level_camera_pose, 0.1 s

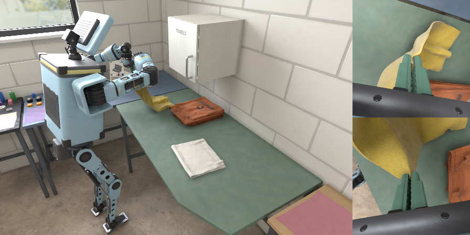R -244 679 1583, 13 99 7, 85 -15 50, 3. L -356 657 1768, 15 98 8, 85 -17 50, 4. Base. Camera 950, -1 52 85, 100 1 0
R439670646513599507585485550003 L411664692515598508585483550004 B500500500

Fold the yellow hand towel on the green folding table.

R439670646512599505585487550000 L411665692514599507585484551002
